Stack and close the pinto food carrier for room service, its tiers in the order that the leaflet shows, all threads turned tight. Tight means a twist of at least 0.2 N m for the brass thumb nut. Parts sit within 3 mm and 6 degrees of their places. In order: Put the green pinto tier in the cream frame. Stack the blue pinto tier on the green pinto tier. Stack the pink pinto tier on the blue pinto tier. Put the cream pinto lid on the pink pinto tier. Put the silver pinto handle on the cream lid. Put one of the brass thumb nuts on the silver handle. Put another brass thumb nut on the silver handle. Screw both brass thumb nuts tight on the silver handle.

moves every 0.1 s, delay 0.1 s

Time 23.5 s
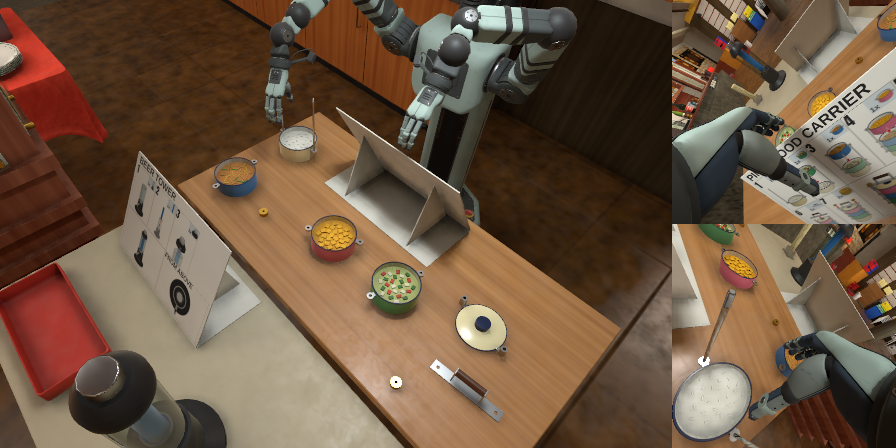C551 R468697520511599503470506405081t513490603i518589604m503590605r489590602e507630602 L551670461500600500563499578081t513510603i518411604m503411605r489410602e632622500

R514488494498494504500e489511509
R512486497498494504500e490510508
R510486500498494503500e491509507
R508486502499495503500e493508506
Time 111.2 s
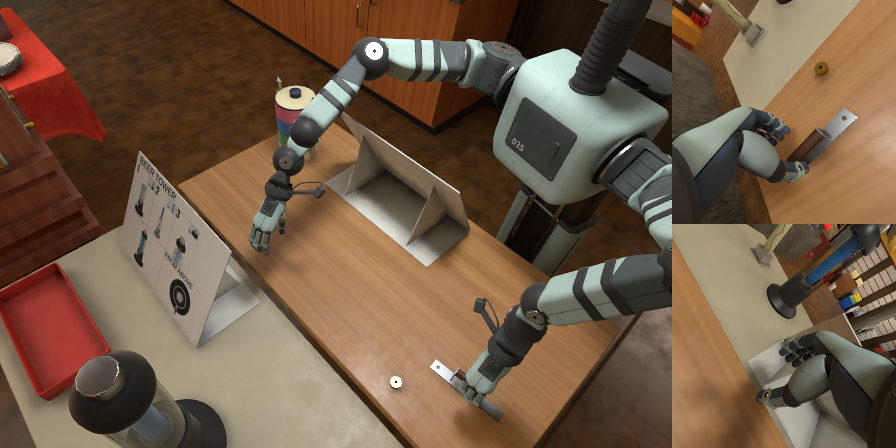C551 R467710409500600501448500415056t512505605i518573606m503573605r489574603e523630477 L577725331517597519565474571045t513489604i518432605m503431605r489431602e617610326

hold
hold
R500499502
hold
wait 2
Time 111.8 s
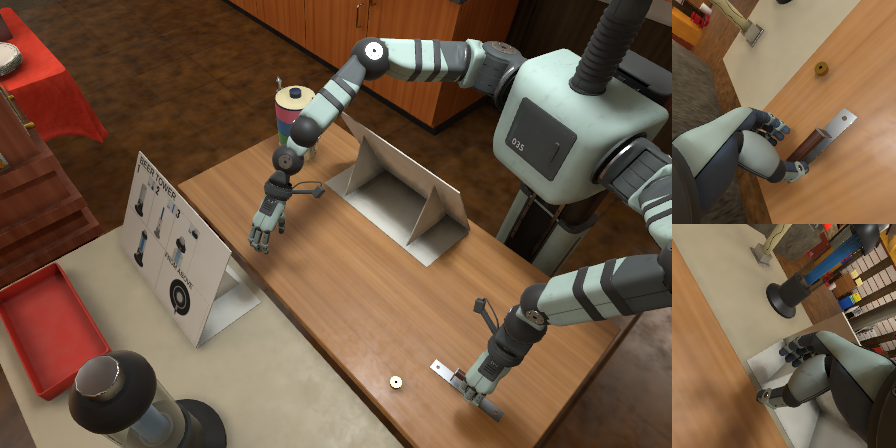C551 R467710409500600501448500415056t512505605i518573606m503573605r489574603e523630477 L577725331517597519565474571045t513489604i518432605m503431605r489431602e617610326

L501504501t500496500i500503500m500504500r500504500
L501509501501499500500t500494500i500505500m500505500r500505500
L501514501i500505500m500505500r500505500
L501517501t500496500i500506500m500505500r500505500
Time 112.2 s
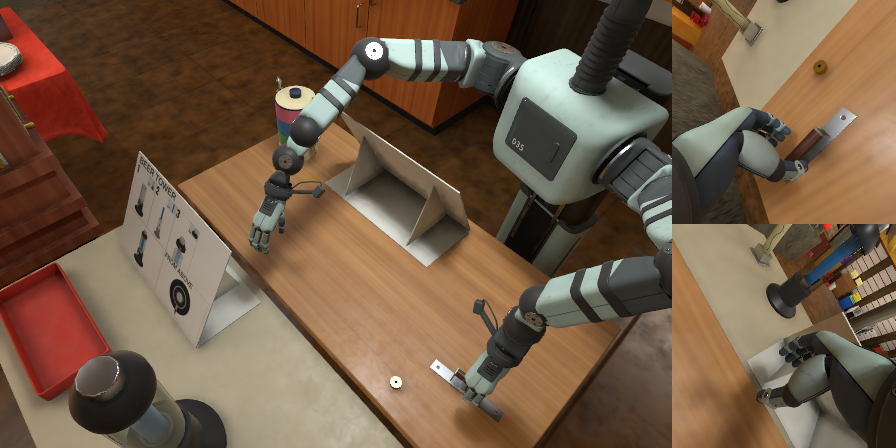C551 R467710409500600501448500415056t512505605i518573606m503573605r489574603e523630477 L577727332517596520565474571038t513486604i518435606m503435605r489435602e615613325

L501514501t500496500i500506500m500505500r500505500
L501508501i500506500m500505500r500505500
L501503500t500497500i500506500m500505500r500505500
Lt500496500i500506500m500505500r500505500
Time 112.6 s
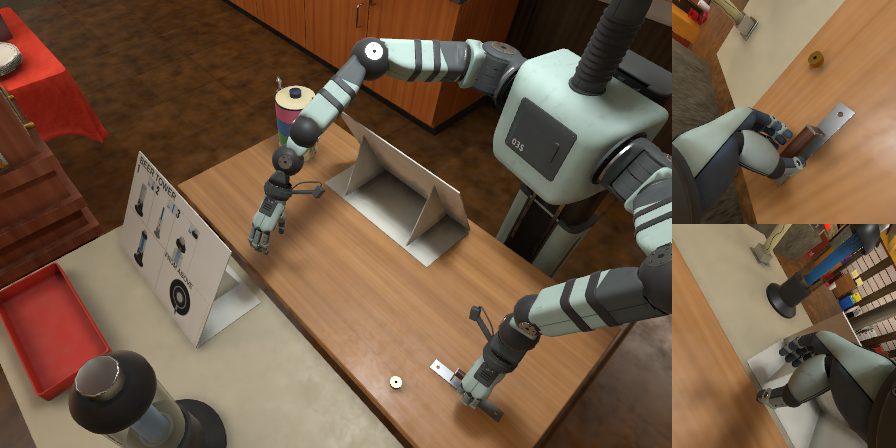C551 R467710409500600501448500415056t512505605i518573606m503573605r489574603e523630477 L577733332517596520565473571027t513481604i518442606m503441605r489441602e613617325

Li500506500m500505500r500505500
Lt500496500i500506500m500505500r500505500
Lt500496500i500506500m500505500r500505500
Lt500496500i500506500m500505500r500506500
